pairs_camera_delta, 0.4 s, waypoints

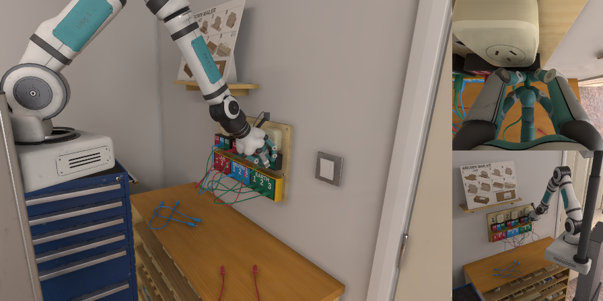R 137 35 958, 56 62 55, -19 74 -64, 20, tips 0 -18 147, 17 -5 147, -2 16 144, 12 -17 93, -16 6 144. Camera 593, 2 -97 -26

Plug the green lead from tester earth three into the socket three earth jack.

position x=-3 y=+4 z=-1 rotation rx=+0.6 ry=+0.2 rz=-0.8 grip=-18 thumb thumb_x=+0 thumb_y=+0 thumb_z=+0 index index_x=+0 index_y=+0 index_z=+0 middle middle_x=+0 middle_y=-13 middle_z=-6 ring ring_x=+0 ring_y=+0 ring_z=+0 little little_x=+12 little_y=-4 little_z=-5
